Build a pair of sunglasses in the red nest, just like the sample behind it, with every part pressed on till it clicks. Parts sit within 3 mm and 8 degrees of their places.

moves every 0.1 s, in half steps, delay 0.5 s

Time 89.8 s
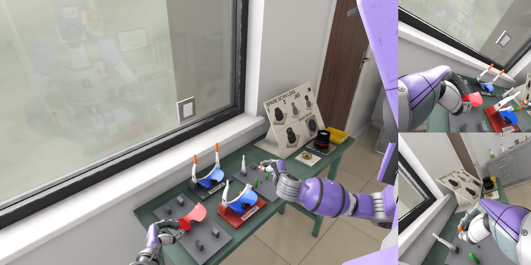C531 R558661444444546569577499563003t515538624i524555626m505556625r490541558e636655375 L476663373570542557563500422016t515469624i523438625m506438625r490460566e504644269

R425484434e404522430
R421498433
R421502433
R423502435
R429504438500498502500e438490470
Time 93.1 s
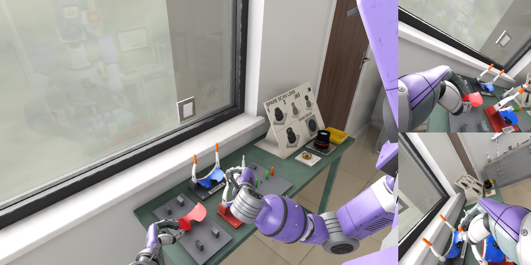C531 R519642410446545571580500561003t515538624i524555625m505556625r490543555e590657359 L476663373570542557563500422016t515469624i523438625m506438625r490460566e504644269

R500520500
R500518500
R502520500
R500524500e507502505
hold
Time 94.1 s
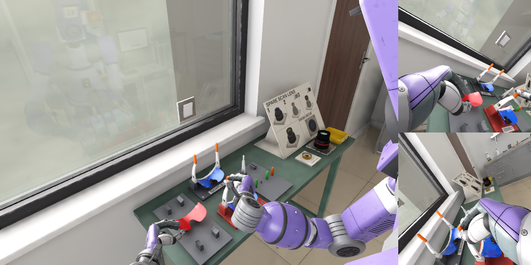C531 R520649409446543572580500560002t517539624i524555626m507556625r490543555e593658358 L476663372570542557563500422016t515469624i523438625m506438625r490460566e504644269

R500502500t499525488i497486494
R500498500t498521491i496488495m500490495
R500496500t499520492
R500496500i496489495
hold
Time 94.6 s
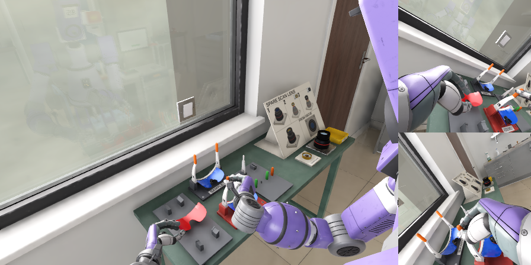C531 R520650409446544572580500561002t519539624i525556626m507556625r490543555e594658358 L476663372570542557563500422016t515469624i523438625m506438625r490460566e504644269

hold
hold
Rt500516494i499491497m499493497
R500502500t500505498i500497499m500497499
Rt500499500i500501500m500501500
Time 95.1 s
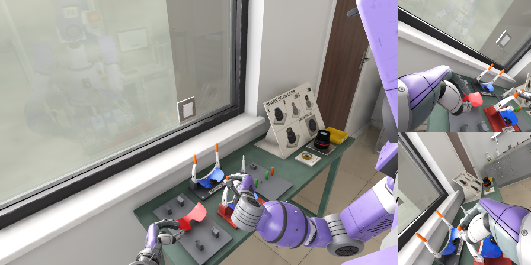C531 R520649409446545571580500561003t518538624i523556625m506556625r490543555e593658358 L476663373570542557563500422016t515469624i523438625m506438625r490460566e504644269

Rt500499500i499501500
Rt500499500i499502500m500502500
Rt500498500i500502500m500502500
Rt500494500i500505500m500506500r500499502
Rt499493500i501506500r500499505
R503500496t498495500r500499505
R507496493r500499505
R518486478r500499505
R531484470t499500500r500499505
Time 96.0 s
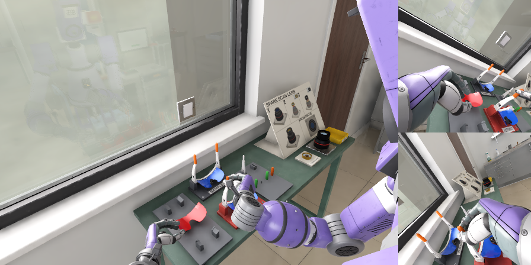C531 R520649409446545571580500561008t518536624i523559626m506559626r490543555e593658358 L476663373570542557563500422016t515469624i523438625m506438625r490460566e504644269

R546502493499500496500
R559528525499500492500e562512518
R563544548499498492500e576510530
R563550560499498492500e578506530
R556548571500498490500e570500533
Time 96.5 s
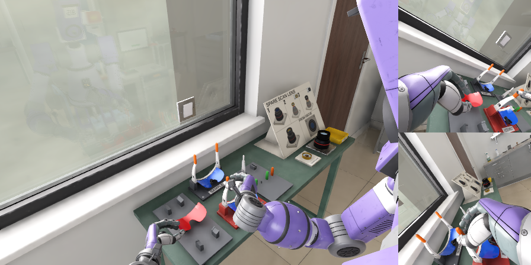C531 R522648407446545571580500560020t516529624i524564626m506564626r490541562e594659357 L476663373570542557563500422016t515469624i523438625m506438625r490460566e504644269

R546540580499498492500e557494537
R535532590497498491500e540488541
R526524595e525486544
R520520596499500494500e515484545
R517520600499500494500e509482546
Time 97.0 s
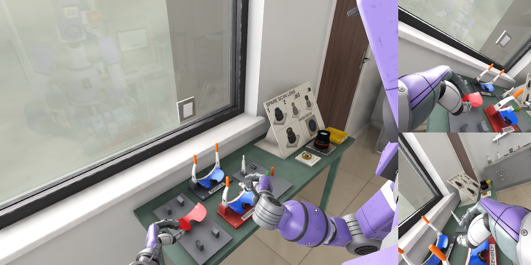C531 R537655414448549570579496561020t515529624i524564626m506564626r490540566e610661361 L476663373570542557563500422016t515469624i523438625m506438625r490460566e504644269

R511522597499498494500e503480543
R507534588499498494500e498484536
R498542562e491490521
R493544531e487498506
R493528509
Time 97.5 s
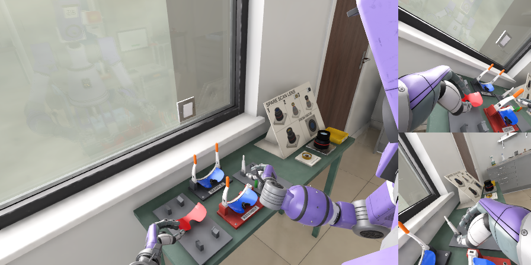C531 R546664438451553569577491563020t515529624i524564626m506564626r490540566e621658372 L476663373570542557563500422016t515469624i523438625m506438625r490460566e504644269

R496512501
hold
hold
R492508511
R484518522
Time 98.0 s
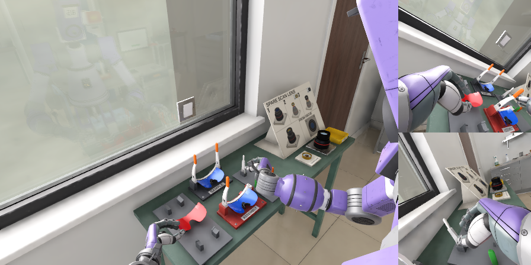C531 R547673458452555568577489563020t515529624i524564626m506564626r490540566e620655380 L476663373570543557563500422016t515469624i523438625m506438625r490460566e504644269

R480520525
R482518522
R490510513
R497504504
hold
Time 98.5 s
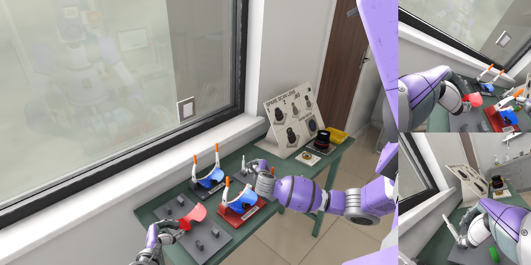C531 R546675459452556568576489563020t515529624i524564626m506564626r490540566e618655380 L476663373570542557563500422016t515469624i523438625m506438625r490460566e504644269

hold
Rt500502500i500496500m500497500
Rt500505500i500494500m500494500
Ri500494500
Rt500504500i500494500m500494500
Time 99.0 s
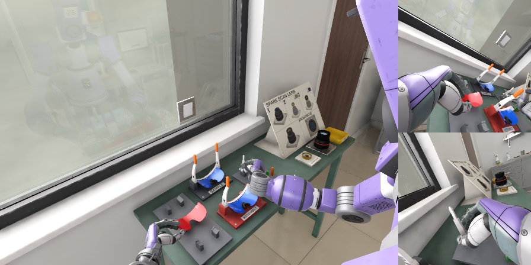C531 R543679463452555568576489563020t515529624i524564626m506564626r490540566e613654381 L476663373570542557563500422016t515469624i523438625m506438625r490460566e504644269

Rt500504500i500494500m500494500
Rt500504500i500494500m500494500
Rt500504500i500494499m500494499
Rt500501500i500497499m500498499
Rt500508497i499495498m499495497r500500499
Rt501516494i498492497m499492496r500500497
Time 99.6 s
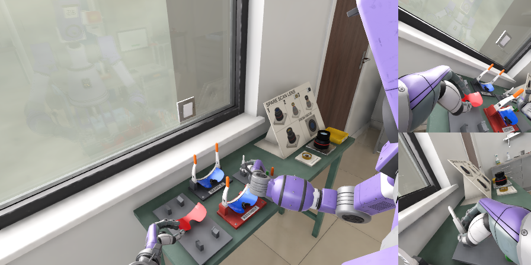C531 R543679463452556568576489563009t515534624i524558626m506558626r490540566e613654381 L476663373570542557563500422016t515469624i523438625m506438625r490460566e504644269

R498496500t502521491i497489495m499489494
R500478500r500500497
R500456498i497488495m499489494r500500497
R508448487t503520492e515496506
R516450474r500500497e524498502
